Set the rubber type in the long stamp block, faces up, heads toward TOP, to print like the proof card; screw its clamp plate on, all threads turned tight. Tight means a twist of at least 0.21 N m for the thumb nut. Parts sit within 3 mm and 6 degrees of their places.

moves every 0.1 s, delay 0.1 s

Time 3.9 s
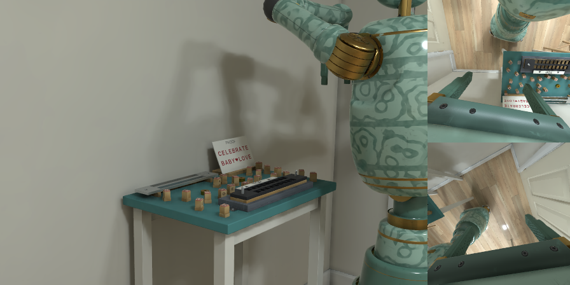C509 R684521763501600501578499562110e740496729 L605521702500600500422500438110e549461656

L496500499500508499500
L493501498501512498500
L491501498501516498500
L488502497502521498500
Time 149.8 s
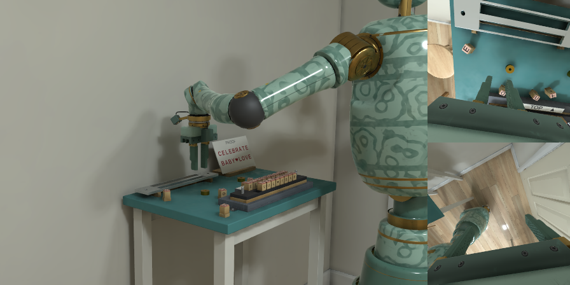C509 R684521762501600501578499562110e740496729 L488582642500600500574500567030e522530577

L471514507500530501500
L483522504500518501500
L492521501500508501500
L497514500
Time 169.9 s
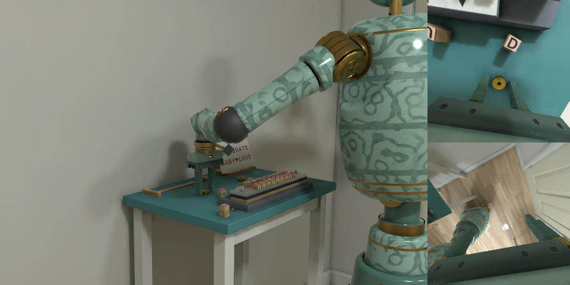C509 R673521749501600501578499563110e729496716 L494603649500600500428500431041e513540580

hold
L500500499500500500460
hold
hold
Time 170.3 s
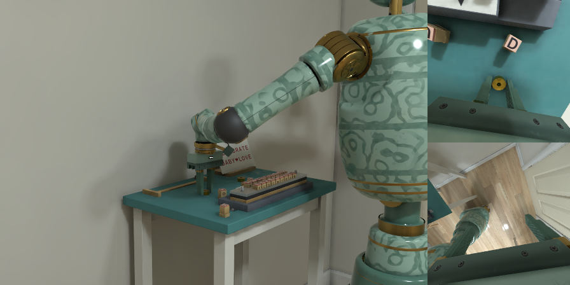C509 R673521749501600501578499563110e729496716 L494603649500600500428500431026e513540580

hold
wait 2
L500490500
L501478500500499500500
L502462498500497500500
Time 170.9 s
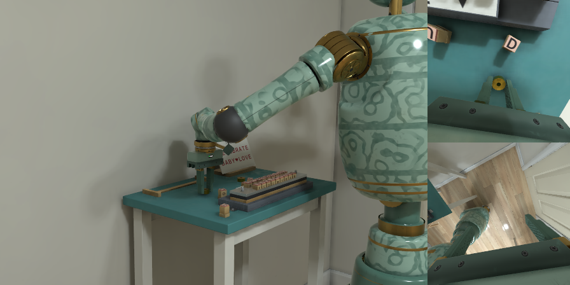C509 R673521749501600501578499563110e729496716 L494599649500600500428500430026e512538579

L505453493500492500500
L513460483500479500500
L522476474500466499500
L528490467500458499500
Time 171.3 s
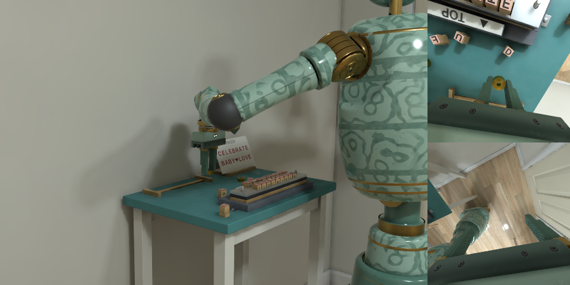C509 R673521749501600501578499563110e729496716 L499584643499600500450500413026e508529571

L531497464500455499500
L532500463500453499500
L531500464500452499500
L530500464499453499500
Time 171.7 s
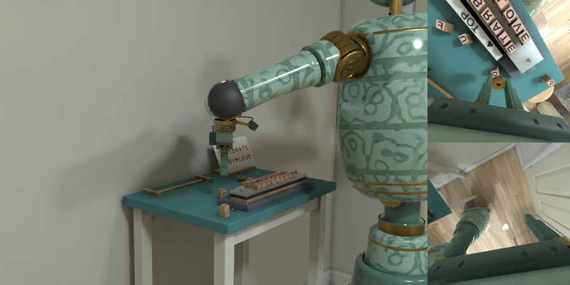C509 R673521749501600501578499563110e729496716 L510583630499600501505501400026e509522560

L529500467499457499500
L523504474500467499500
L514507483500479499500
L507509492500490500500
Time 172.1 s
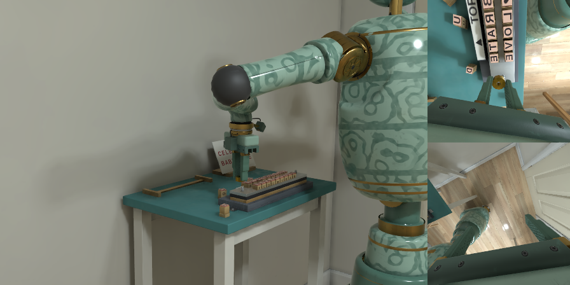C509 R673521749501600501578499563110e729496716 L521585618500600500558500418026e511512548

L502509497
hold
L500501500500500500500
hold
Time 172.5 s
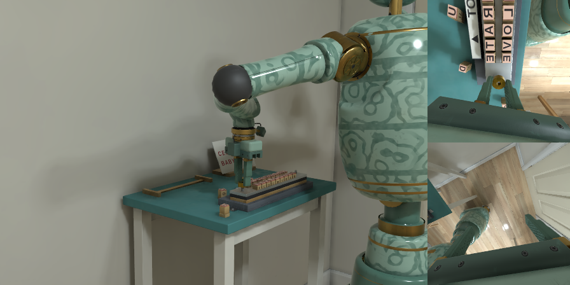C509 R673521749501600501578499563110e729496716 L521588617499600500560500420026e511513548

L500500500
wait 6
L500500500500502500500
L499502500500505500500
L499503499500508500500
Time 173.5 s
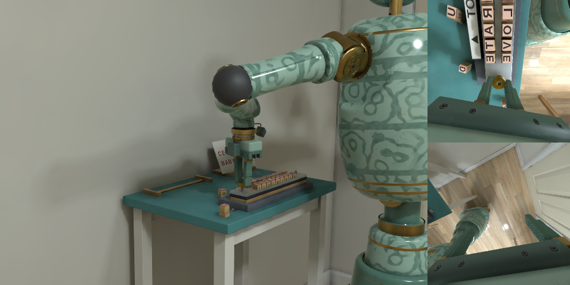C509 R673521749501600501578499563110e729496716 L521588617499600500557500418026e511514548

L499503499500509500500
L500502499500509500500
L499502500500509500500
L499502500500520500500
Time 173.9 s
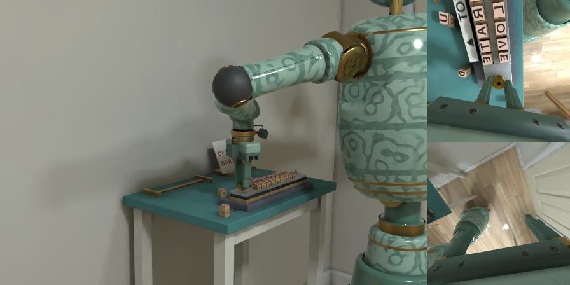C509 R673521749501600501578499563110e729496716 L521589617500600500546500411026e511514548

L499502500500538500500
L499501500500551501500
L499501500500556501500
L499501501500557500500
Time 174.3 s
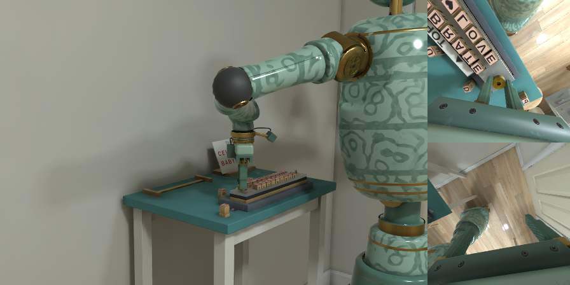C509 R673521749501600501578499563110e729496716 L521590617500600500483500401026e511514549

L499502501500557500500
L499502501501558500500
L499501501501557500500
L499501501500557501500
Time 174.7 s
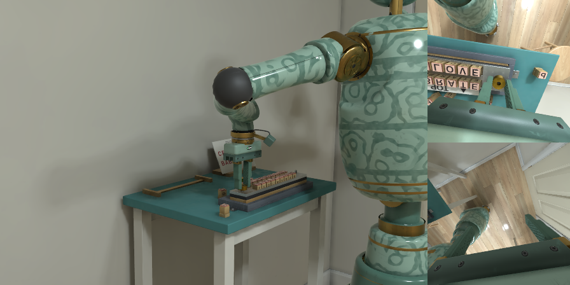C509 R673521749501600501578499563110e729496716 L521590617500600500417500444026e511515549

L500501501501558501500
L500501502501558500500
L500501502500557500500
L500501501500557500500
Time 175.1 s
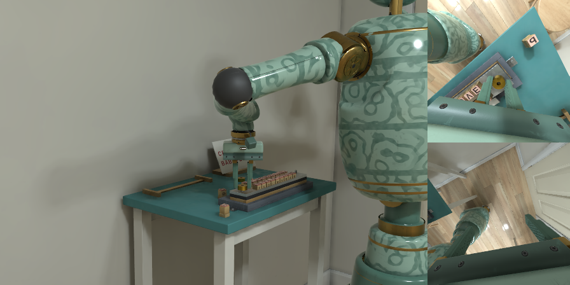C509 R673521749501600501578499563110e729496716 L521590617500600500401500513026e511515549

L501501501501557500500
L501501501501557500500
L501501501501557500500
L501501501501557500500
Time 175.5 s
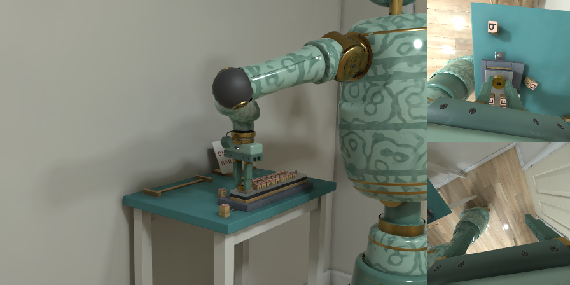C509 R673521749501600501578499563110e729496716 L521590617499600500450500587026e511515549

L501501501501558500500
L501501501501557500500
L501501500500557500500
L501501500500557500500
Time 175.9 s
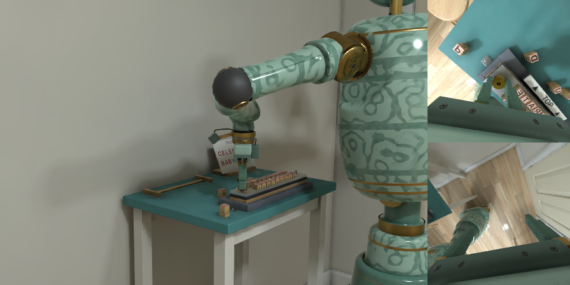C509 R673521749501600501578499563110e729496716 L521590617499600500530501596026e511515549

L501501500501558500500
L501501500500557500500
L501501499500557500500
L501501499500557499500
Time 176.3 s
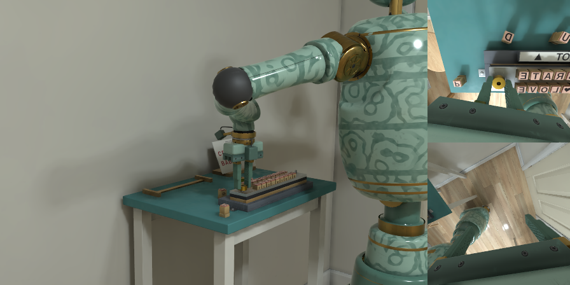C509 R673521749501600501578499563110e729496716 L521590617499600500585501553026e511514548

L500501499500558500500
L500501499500546500500
L500501499500523500500
L500501499500507500500
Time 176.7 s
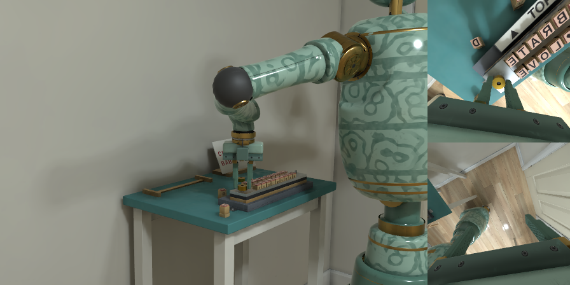C509 R673521749501600501578499563110e729496716 L521590617499600500599501485026e512514548

hold
hold
L500500499500476499510
L500501499499452499500
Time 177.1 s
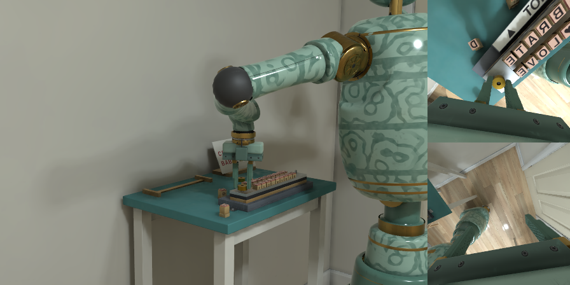C509 R673521749501600501578499563110e729496716 L521590617500600500600500494031e512514548

L500501500499441499500
L501500500500440500500
L500499500500441501500
L500499500500440500500
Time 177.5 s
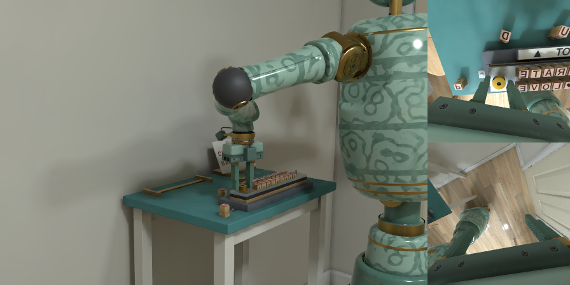C509 R673521749501600501578499563110e729496716 L521590617500600500570500571036e512514548

L500499500500441500500
L500500500500441500500
L500500500500441500500
L501500500500441500500
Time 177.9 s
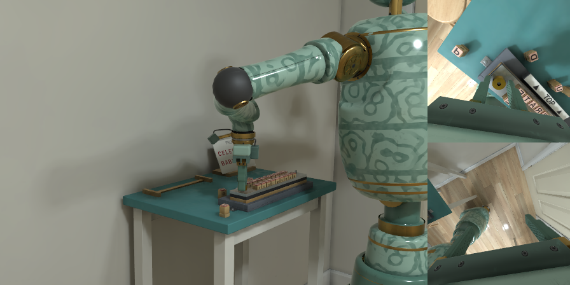C509 R673521749501600501578499563110e729496716 L521590617499600501493499600036e512514548

L500500499500441500500
L500500500500441500500
L500499500500441500500
L501499500500441499500
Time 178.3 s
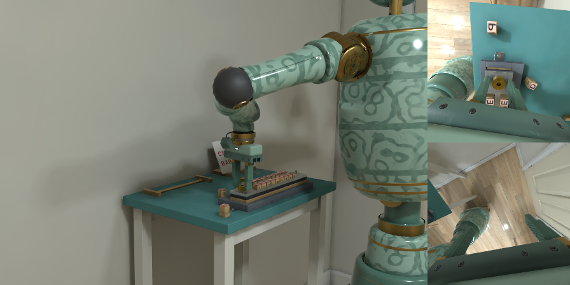C509 R673521749501600501578499563110e729496716 L521590617499600500428499569036e512514548

L500500499500440499500
L500500499500440500500
L500500500500441500500
L501500500500441500500
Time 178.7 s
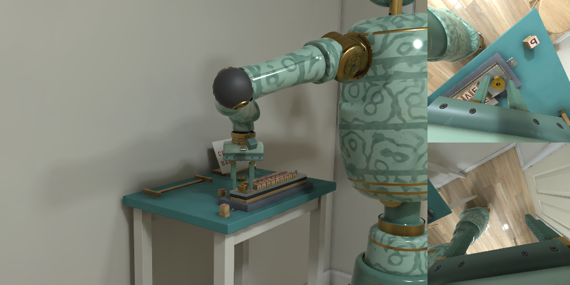C509 R673521749501600501578499563110e729496716 L521590617499600500400499490036e512515548

L500500500500441500500
L500499499500441500500
L500499499500441500500
L500500500500440500500
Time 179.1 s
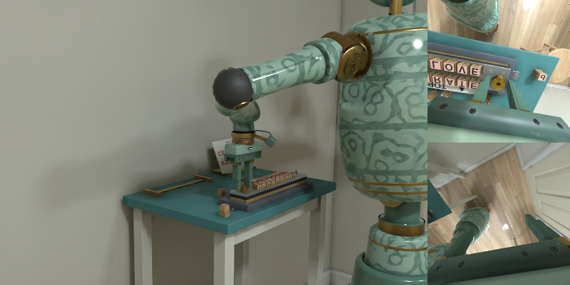C509 R673521749501600501578499563110e729496716 L521590617499600500450499413036e512515548

L500500500500440500500
L500500500500441500500
L501500500500441500500
L501500500500444500500
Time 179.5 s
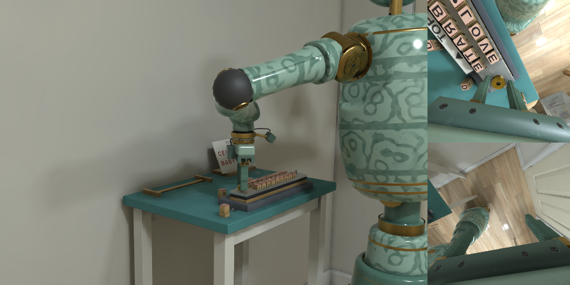C509 R673521749501600501578499563110e729496716 L521590617499600499522499403036e512515548

L500499500501464500500
L500499500501490500464
L500500500500523500500
L500500499500548500500
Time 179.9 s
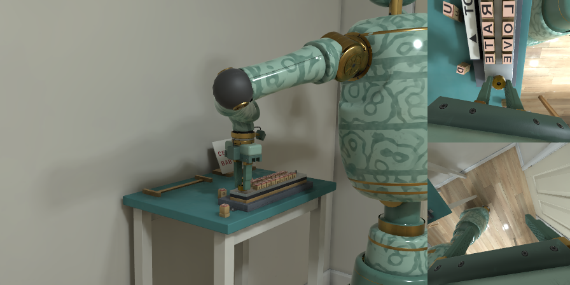C509 R673521749501600501578499563110e729496716 L521590617499600500549500413027e512515548

L500500499500559500500
L500500499500562500500
L500500500500563500500
L500500500500562500500
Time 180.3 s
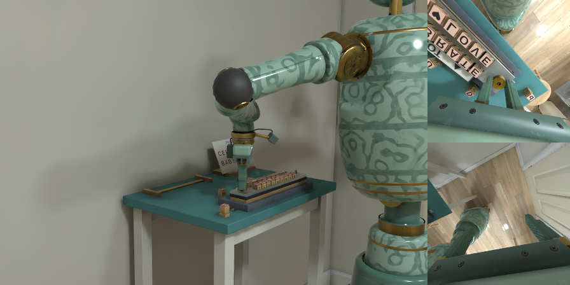C509 R673521749501600501578499563110e729496716 L521590617499600500466500406027e512515548

L500500500500563500500
L500500500500563500500
L500500499500562500500
L500500499500562500500
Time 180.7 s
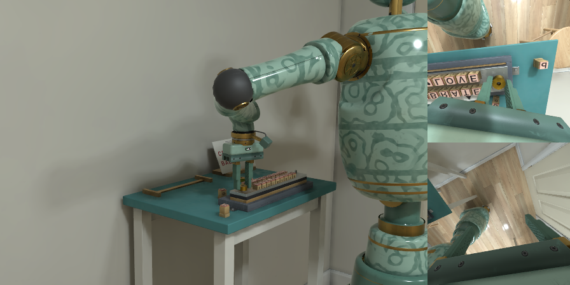C509 R673521749501600501578499563110e729496716 L521590617499600500409499459027e512515548

L500500499500562500500
L500500500500563500500
L500500500500563500500
L500500500500563500500
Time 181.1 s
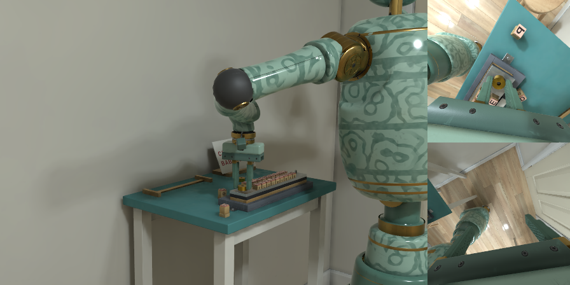C509 R673521749501600501578499563110e729496716 L521590617499600500411499545027e512515548

L500500500500562500500
L500500500501562500500
L500500500500563500500
L500500500500563500500
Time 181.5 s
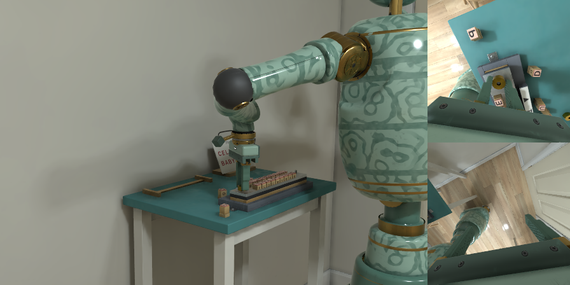C509 R673521749501600501578499563110e729496716 L521590617500600500490500600027e512515548

L500500500500563500500
L500500500500562500500
L500500500500562500500
L500500500500563500500
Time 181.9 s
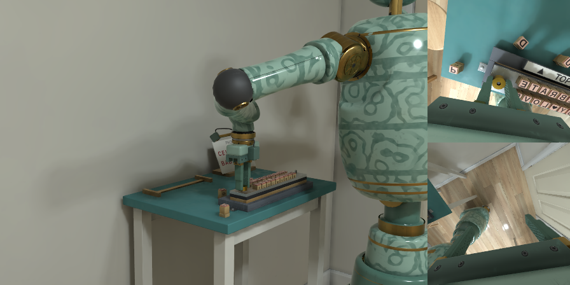C509 R673521749501600501578499563110e729496716 L521591617500600500572500570027e512515548

L500500500500562500500
L500500500500563500500
L500500500500563500500
L500500500500559500500
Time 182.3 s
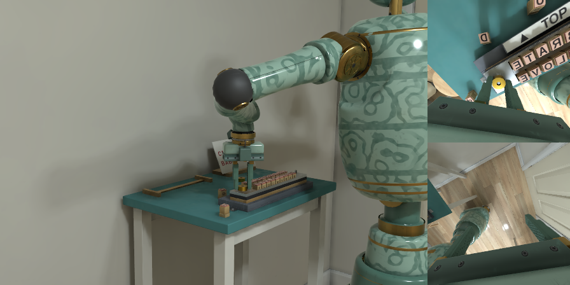C509 R673521749501600501578499563110e729496716 L521591617500600500599500488027e512515548

L500500500500538500500
hold
hold
L500500500500500500500
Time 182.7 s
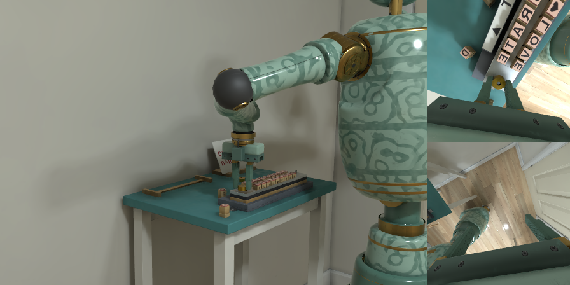C509 R673521749501600501578499563110e729496716 L521591617500600499590500456027e512515548

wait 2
L500499500500475500510
L500499500501450500509
L500499500501439500500
L500499500500438500500
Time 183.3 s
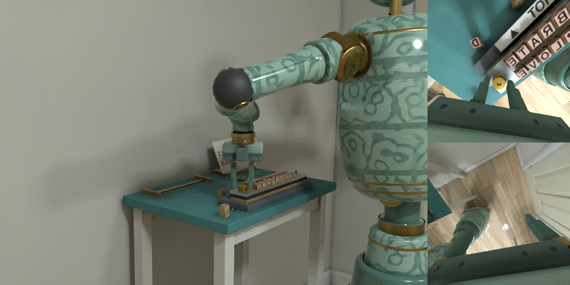C509 R673521749501600501578499563110e729496716 L521590617500600500600500499036e512515548

L500499500500437500500
L500500500500438500500
L500500500500438500500
L500499500500438500500
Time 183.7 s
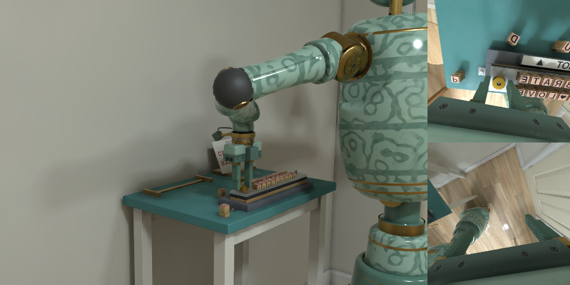C509 R673521749501600501578499563110e729496716 L521590617499600500554500584036e512515548

L500499500500437500500
L500500500500438500500
L500500500500437500500
L500500500500438500500
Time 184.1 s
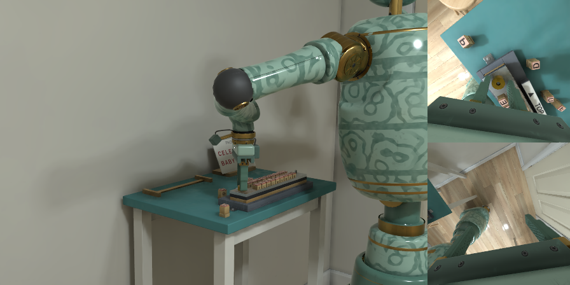C509 R673521749501600501578499563110e729496716 L521590617499600500468499595036e512515548

L501500499500438500500
L501500499500437499500
L500499500500437499500
L500499500500437500500
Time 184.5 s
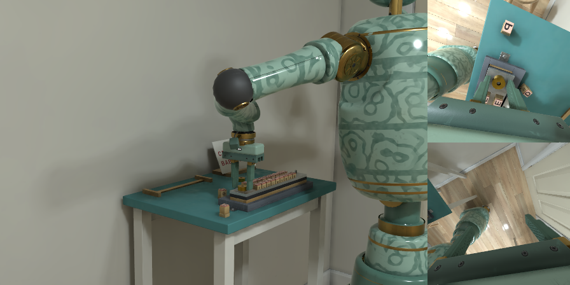C509 R673521749501600501578499563110e729496716 L521590617500600500406499534036e512515548

L500500500499438500500
L500500500500438500500
L500500500500438500500
L500499500500437500500
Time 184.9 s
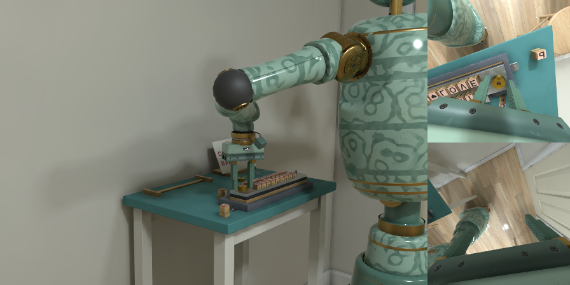C509 R673521749501600501578499563110e729496716 L521590617499600500414499448036e512515548

L500500500500438500500
L500500500500437500500
L501500499500437500500
L501499500500438500500
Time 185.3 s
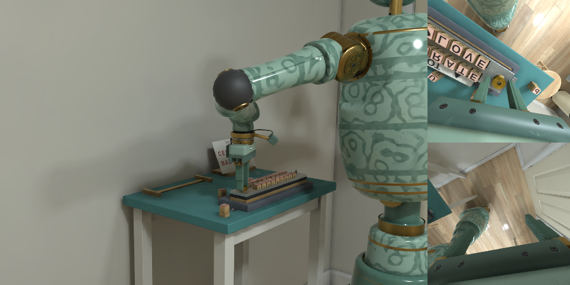C509 R673521749501600501578499563110e729496716 L521590617500600499487499401036e512516548

L500499500500438500500
L500500500501442500500
L500500499500463500500
L500500499500490500464
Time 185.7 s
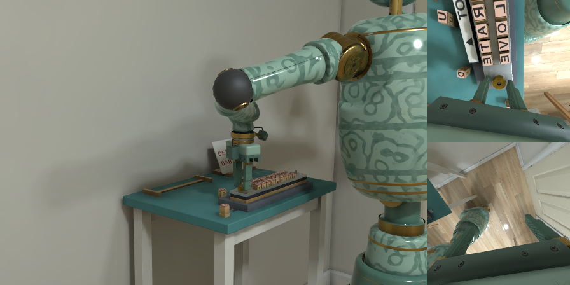C509 R673521749501600501578499563110e729496716 L521590617500600500556500417036e512515548

L500500500500522500500
L500500500500548500500
L500500500500560500500
L500500500500563500500
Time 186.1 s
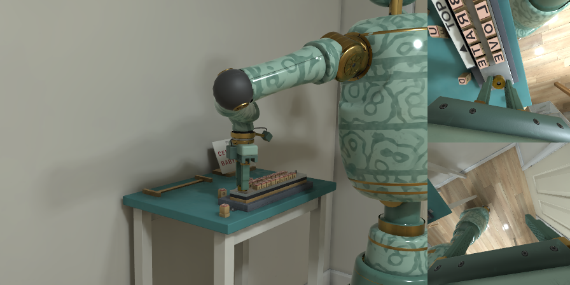C509 R673521749501600501578499563110e729496716 L521590617500600500509500400027e512515548

L500500500500563500500
L500500500500562500500
L500500500500562500500
L500500500500562500500
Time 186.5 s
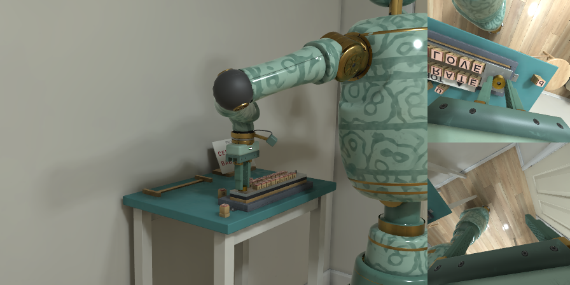C509 R673521749501600501578499563110e729496716 L521590617499600499428499431027e512516548

L500500500500562500500
L500500500500563500500
L500500500500563500500
L500500500500563500500
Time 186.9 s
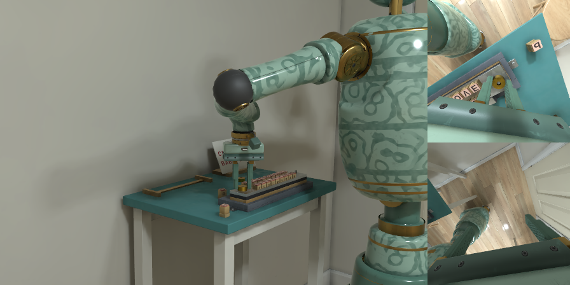C509 R673521749501600501578499563110e729496716 L521590617499600500401499513027e512516548

L500500500500563500500
L500500500500563500500
L500500500500562500500
L500500500500562500500
